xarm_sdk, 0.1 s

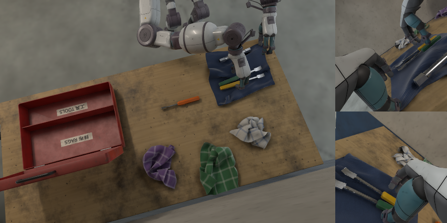R 858 7 848, -1 -2 -100, 100 4 -1, 59, tips 21 18 154, 30 97 155, 5 97 154. L 733 206 837, 41 -9 -91, -89 19 -42, 60, tips 21 -17 153, 30 -98 155, 6 -98 154. Base. Camera 1279 -448 2020, -29 5 -96, 30 95 -4
right.set_servo_cartesian([858.5, 7.3, 848.1, -179.6, 1.3, 92.1])
right.set_gripper_position(420)
right.move_thumb(21.0, 17.8, 153.7)
right.move_index(29.6, 97.0, 154.7)
right.move_middle(5.4, 97.2, 154.4)
left.set_servo_cartesian([733.3, 205.7, 837.5, -155.5, -0.2, -102.0])
left.set_gripper_position(431)
left.move_thumb(21.5, -17.5, 153.2)
left.move_index(29.8, -98.0, 154.6)
left.move_middle(5.9, -98.4, 154.1)
base.move(0.0, 0.0, 0.0)

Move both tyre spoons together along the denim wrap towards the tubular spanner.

right.set_servo_cartesian([861.4, 8.3, 840.1, -179.8, 1.1, 92.1])
right.move_thumb(20.9, 18.2, 153.6)
right.move_index(29.5, 97.5, 154.7)
right.move_middle(5.5, 97.4, 154.3)
left.set_servo_cartesian([733.7, 206.6, 835.3, -155.4, -0.1, -102.1])
left.set_gripper_position(470)
left.move_thumb(19.4, -12.5, 153.2)
left.move_index(29.8, -98.1, 154.7)
